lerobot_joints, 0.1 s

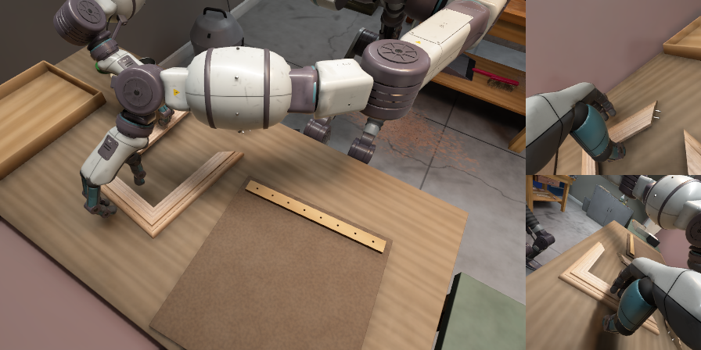R joints 131 67 -96 88 130 -76 -73, 722 -389 39, 0 5 -100, 2 100 5, 51, tips 21 22 153, 30 93 155, 6 94 154. L joints 129 -7 -94 51 64 -66 59, 949 -271 45, 3 0 -100, -99 11 -3, 64, tips 21 -16 153, 30 -100 154, 6 -100 154. Torso joints 293. Base. Camera 1097 162 640, -49 -28 -83, -53 85 3
{"right_j1.pos": 131.2, "right_j2.pos": 66.9, "right_j3.pos": -95.9, "right_j4.pos": 87.6, "right_j5.pos": 130.3, "right_j6.pos": -76.0, "right_j7.pos": -73.4, "right_grip.pos": 43, "right_thumb_x.pos": 21.5, "right_thumb_y.pos": 22.0, "right_thumb_z.pos": 153.0, "right_index_x.pos": 29.8, "right_index_y.pos": 93.2, "right_index_z.pos": 154.6, "right_middle_x.pos": 5.9, "right_middle_y.pos": 93.7, "right_middle_z.pos": 154.4, "left_j1.pos": 129.4, "left_j2.pos": -6.9, "left_j3.pos": -94.2, "left_j4.pos": 51.3, "left_j5.pos": 63.6, "left_j6.pos": -66.0, "left_j7.pos": 58.9, "left_grip.pos": 54, "left_thumb_x.pos": 21.2, "left_thumb_y.pos": -15.9, "left_thumb_z.pos": 153.4, "left_index_x.pos": 30.2, "left_index_y.pos": -100.0, "left_index_z.pos": 154.4, "left_middle_x.pos": 5.6, "left_middle_y.pos": -100.0, "left_middle_z.pos": 154.4, "t1.pos": 292.6, "forward.pos": 0.0, "left.pos": 0.0, "turn_left.pos": 0.0}

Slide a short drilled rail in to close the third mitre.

{"right_j1.pos": 131.0, "right_j2.pos": 66.7, "right_j3.pos": -96.3, "right_j4.pos": 87.8, "right_j5.pos": 129.2, "right_j6.pos": -75.7, "right_j7.pos": -73.3, "right_grip.pos": 45, "right_thumb_x.pos": 21.6, "right_thumb_y.pos": 22.0, "right_thumb_z.pos": 152.9, "right_index_x.pos": 30.8, "right_index_y.pos": 96.2, "right_index_z.pos": 155.6, "right_middle_x.pos": 5.8, "right_middle_y.pos": 95.6, "right_middle_z.pos": 155.3, "left_j1.pos": 129.2, "left_j2.pos": -7.0, "left_j3.pos": -94.3, "left_j4.pos": 51.0, "left_j5.pos": 63.5, "left_j6.pos": -65.8, "left_j7.pos": 58.8, "left_grip.pos": 54, "left_thumb_x.pos": 21.2, "left_thumb_y.pos": -15.3, "left_thumb_z.pos": 153.4, "left_index_x.pos": 30.2, "left_index_y.pos": -100.0, "left_index_z.pos": 154.4, "left_middle_x.pos": 5.6, "left_middle_y.pos": -100.0, "left_middle_z.pos": 154.4, "t1.pos": 292.3, "forward.pos": 0.0, "left.pos": 0.1, "turn_left.pos": 0.0}
